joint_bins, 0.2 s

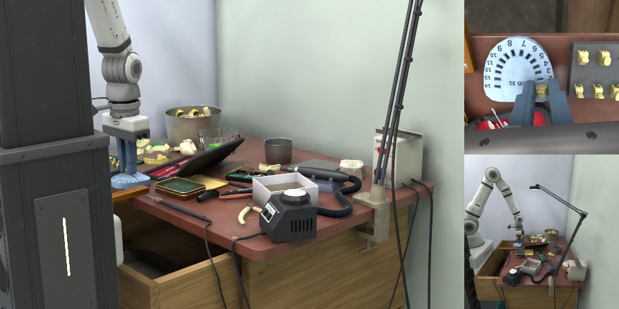R joints 62 24 134 0 22 18, 235 -326 30, 0 0 -100, 99 17 0, 15. Torso joints 421. Base. Camera -1098 339 469, 78 -56 -27, -58 -81 -2

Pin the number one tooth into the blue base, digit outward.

128 128 128 128 128 128 62 128 128 128 128
